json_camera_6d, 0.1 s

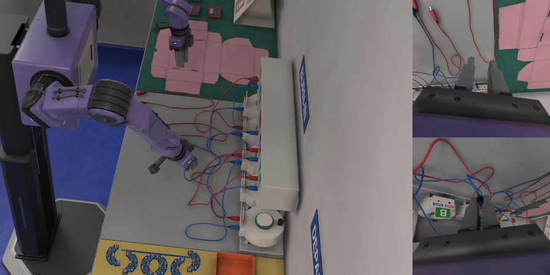R -48 84 1912, 34 33 88, -68 -56 48, 11. L -89 -280 2182, 4 75 66, 38 -62 68, 27. Base. Camera 2329, 9 -71 -70
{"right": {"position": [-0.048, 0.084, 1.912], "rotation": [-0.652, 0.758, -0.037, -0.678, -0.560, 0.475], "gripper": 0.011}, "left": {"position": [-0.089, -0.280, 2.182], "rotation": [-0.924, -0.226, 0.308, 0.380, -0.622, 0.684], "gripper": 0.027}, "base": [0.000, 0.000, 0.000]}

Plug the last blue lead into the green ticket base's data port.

{"right": {"position": [0.011, 0.107, 1.889], "rotation": [-0.842, 0.506, 0.187, -0.266, -0.691, 0.672], "gripper": 0.000}, "left": {"position": [-0.088, -0.280, 2.183], "rotation": [-0.924, -0.226, 0.308, 0.380, -0.622, 0.685], "gripper": 0.027}, "base": [0.000, 0.000, 0.000]}
